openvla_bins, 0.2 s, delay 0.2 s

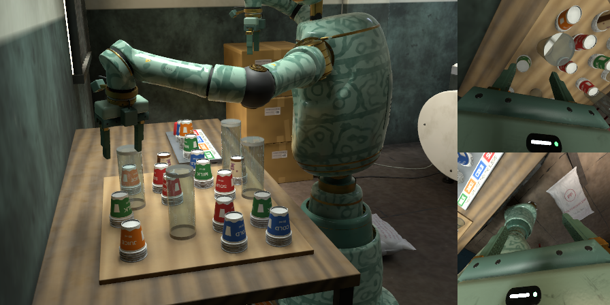R 95 -397 1803, 2 95 31, 26 -31 92, 110. L -247 -8 1091, -9 89 45, 79 -22 58, 69. Base. Camera 519, -2 -95 -31

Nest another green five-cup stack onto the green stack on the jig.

128 128 128 128 128 128 255 128 150 132 128 129 128 159 128 128 128
